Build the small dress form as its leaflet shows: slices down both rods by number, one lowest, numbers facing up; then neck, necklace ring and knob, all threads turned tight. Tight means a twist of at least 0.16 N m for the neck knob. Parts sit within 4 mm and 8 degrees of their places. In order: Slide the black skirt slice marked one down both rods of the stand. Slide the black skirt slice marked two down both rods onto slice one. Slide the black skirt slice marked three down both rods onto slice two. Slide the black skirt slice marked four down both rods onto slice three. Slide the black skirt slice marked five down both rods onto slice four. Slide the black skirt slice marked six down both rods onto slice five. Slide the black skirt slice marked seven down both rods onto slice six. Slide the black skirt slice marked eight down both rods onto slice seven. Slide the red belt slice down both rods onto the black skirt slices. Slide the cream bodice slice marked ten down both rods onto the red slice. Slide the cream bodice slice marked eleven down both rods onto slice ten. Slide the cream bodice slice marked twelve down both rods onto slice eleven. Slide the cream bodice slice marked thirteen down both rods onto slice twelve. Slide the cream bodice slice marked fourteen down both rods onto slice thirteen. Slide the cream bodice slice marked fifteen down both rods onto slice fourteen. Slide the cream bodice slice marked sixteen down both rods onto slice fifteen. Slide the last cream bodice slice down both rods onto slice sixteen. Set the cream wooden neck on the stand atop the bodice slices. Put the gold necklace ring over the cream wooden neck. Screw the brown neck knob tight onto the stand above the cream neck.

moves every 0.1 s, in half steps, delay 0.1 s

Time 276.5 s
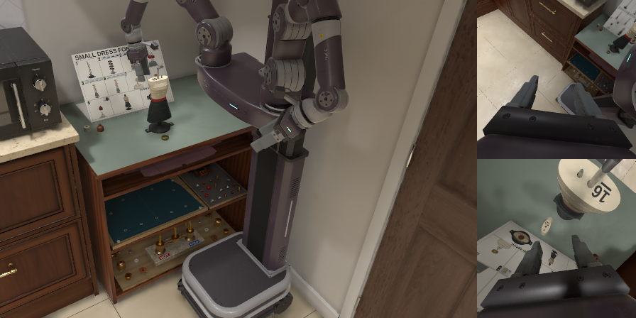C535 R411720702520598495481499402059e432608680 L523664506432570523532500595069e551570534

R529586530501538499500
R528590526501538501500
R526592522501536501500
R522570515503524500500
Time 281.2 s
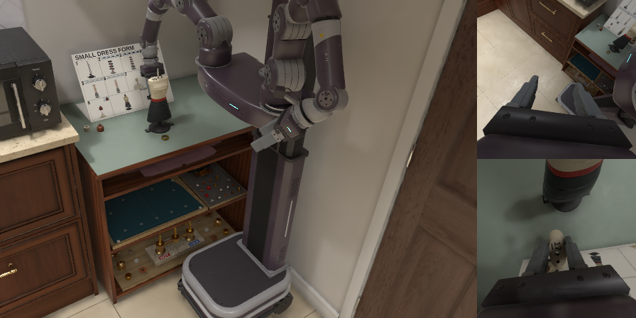C535 R420740713513597481418499443035e438626695 L523664506432570523532500595069e551570534

R505438483499538499500
R506438481500538500500
R506440481500536500500
R506442481500536497500
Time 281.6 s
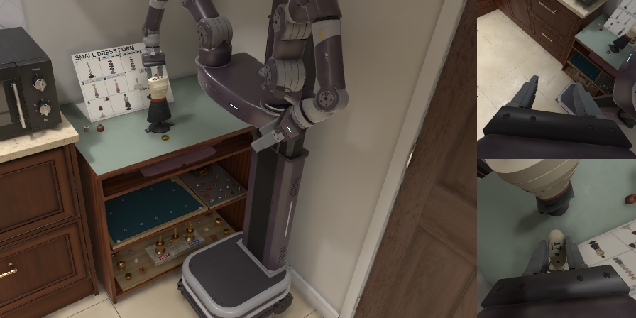C535 R421727710507597478405499468035e442613693 L523664506432570523532500595069e551570534

R505442480500536497500
R504444481500536500500
R504444481500538500500
R506446481500538500500
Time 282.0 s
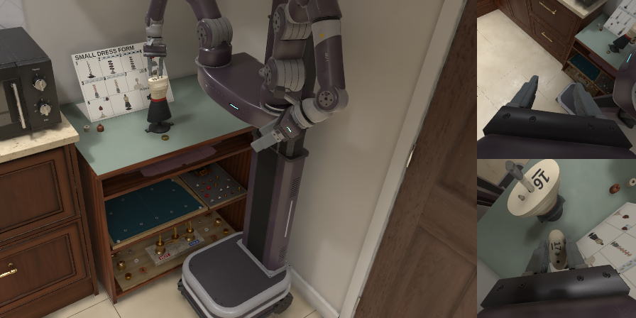C535 R422715706501597478400500495035e446601689 L523664506432570523532500595069e551570534

R508448477500538500500
R508448474499536499500
R505450472499536499500
R505454469500536500500
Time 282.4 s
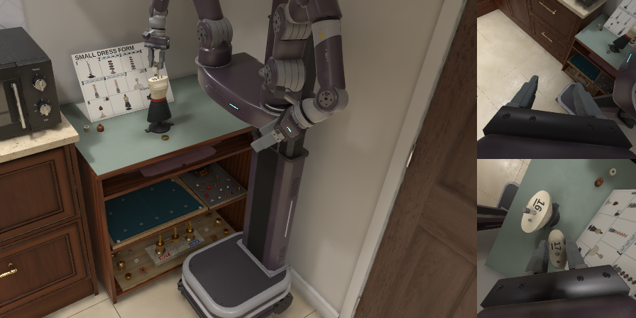C535 R424704701495598478403500523035e451591683 L523664506432570523532500595069e551570534

R505456466501536499500
R504458463499536499500
R502464460500536500500
R501470458500536500500
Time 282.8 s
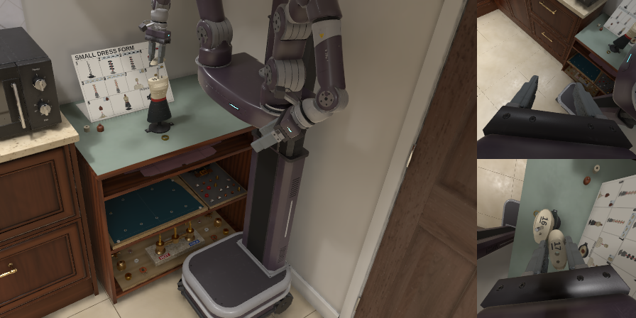C535 R425694694490598481412500548035e456582675 L523664506432570523532500595069e551570534

R500476456500536500500
R500484459500534500500
R499492469500526500500
R498502482499516499500
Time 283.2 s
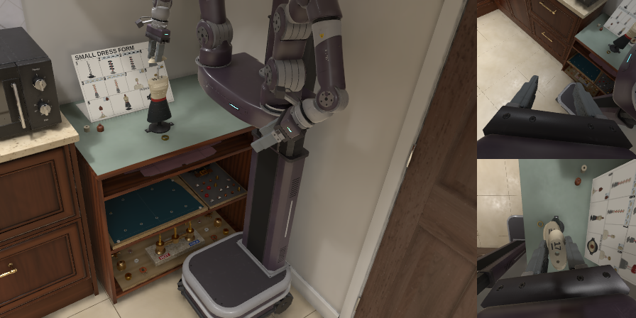C535 R425689685485598485428500570035e460575667 L523664506432570523532500595069e551570534

R500522489499510499500
R500538492500508500500
R500528494
hold
